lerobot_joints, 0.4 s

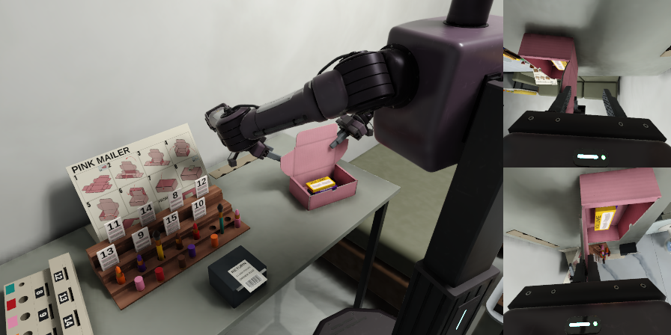R joints 37 41 -53 80 -59 16 19, 487 -71 942, 1 82 -58, -100 2 0, 3. L joints 52 39 -66 56 -66 32 7, 538 148 935, -2 -82 -57, 100 -2 -1, 60. Torso joints 861. Base. Camera -424 704 1606, 75 -36 -55, -44 -90 -1
{"right_j1.pos": 36.5, "right_j2.pos": 41.2, "right_j3.pos": -52.6, "right_j4.pos": 80.3, "right_j5.pos": -59.0, "right_j6.pos": 15.7, "right_j7.pos": 19.3, "right_grip.pos": 2, "left_j1.pos": 51.9, "left_j2.pos": 38.6, "left_j3.pos": -65.7, "left_j4.pos": 55.9, "left_j5.pos": -65.9, "left_j6.pos": 32.3, "left_j7.pos": 6.5, "left_grip.pos": 54, "t1.pos": 861.4, "forward.pos": 0.0, "left.pos": 0.0, "turn_left.pos": 0.0}

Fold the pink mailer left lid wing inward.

{"right_j1.pos": 36.4, "right_j2.pos": 41.2, "right_j3.pos": -52.6, "right_j4.pos": 80.4, "right_j5.pos": -58.9, "right_j6.pos": 15.7, "right_j7.pos": 19.4, "right_grip.pos": 4, "left_j1.pos": 49.5, "left_j2.pos": 40.4, "left_j3.pos": -63.8, "left_j4.pos": 59.8, "left_j5.pos": -64.7, "left_j6.pos": 30.8, "left_j7.pos": 8.3, "left_grip.pos": 55, "t1.pos": 861.4, "forward.pos": 0.0, "left.pos": 0.0, "turn_left.pos": 0.0}
